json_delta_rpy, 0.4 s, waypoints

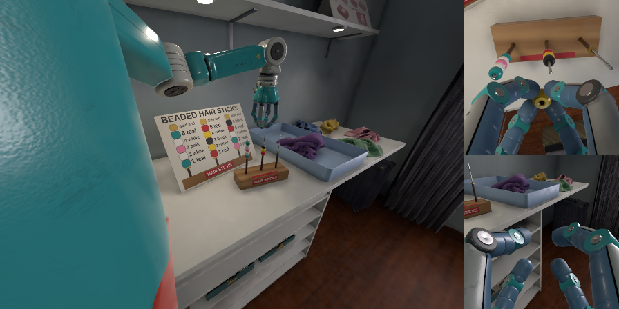R 320 -29 146, 85 53 -1, 38 -61 -70, 30, tips 0 -22 123, 22 0 123, 0 21 123, -22 0 123. L 502 473 243, 0 1 -100, 88 47 1, 12, tips 0 12 123, 12 0 123, 0 -13 123, -13 0 123. Base. Head 58 28. Camera 124 78 406, 47 75 -47, 85 -53 0

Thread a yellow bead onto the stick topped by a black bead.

{"right": {"position": {"x": -0.2, "y": -0.1, "z": 0.1}, "thumb": {"thumb_x": 0.0, "thumb_y": 0.0, "thumb_z": -0.3}, "index": {"index_x": -0.3, "index_y": 0.0, "index_z": 0.2}, "middle": {"middle_x": 0.0, "middle_y": 0.3, "middle_z": 0.1}, "ring": {"ring_x": 0.3, "ring_y": 0.0, "ring_z": 0.2}}, "left": {"position": {"x": 11.5, "y": -0.8, "z": -30.4}, "grip": 0.00, "thumb": {"thumb_x": 0.0, "thumb_y": -3.7, "thumb_z": -1.9}, "index": {"index_x": -6.3, "index_y": 0.0, "index_z": -3.1}, "middle": {"middle_x": 0.0, "middle_y": 5.8, "middle_z": -2.6}, "ring": {"ring_x": 7.7, "ring_y": 1.0, "ring_z": -3.7}}, "base": {"forward": 0.1, "left": 0.0, "turn_left": 0.0}}
